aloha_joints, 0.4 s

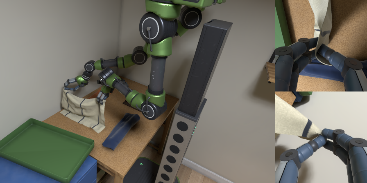R joints -28 38 38 10 -54 -27, 699 186 219, 57 69 -45, 28 35 89, 0, tips 0 0 143, 12 9 146, -12 10 147. L joints -9 -14 116 27 -86 94, 420 146 214, 25 18 -95, -2 -98 -19, 0, tips 0 1 144, 12 -8 145, -12 -6 147. Torso joints 838. Base. Camera -210 935 939, 37 -77 -52, -86 -50 13
[-0.163, -0.250, 2.028, 0.477, -1.493, 1.637, 0.00, 0.000, 0.001, 0.144, 0.012, -0.008, 0.145, -0.012, -0.006, 0.147, -0.496, 0.656, 0.660, 0.183, -0.943, -0.469, 0.00, 0.000, 0.000, 0.143, 0.012, 0.009, 0.146, -0.012, 0.010, 0.147, 0.838, 0.000, 0.000, 0.000]

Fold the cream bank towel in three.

[-0.302, -0.228, 1.902, 0.444, -1.335, 1.732, 0.00, 0.000, -0.019, 0.132, 0.012, 0.005, 0.139, -0.012, 0.014, 0.137, -0.452, 0.607, 0.679, 0.205, -0.942, -0.540, 0.00, 0.000, 0.018, 0.132, 0.012, -0.007, 0.138, -0.012, -0.009, 0.138, 0.838, 0.000, 0.000, 0.000]
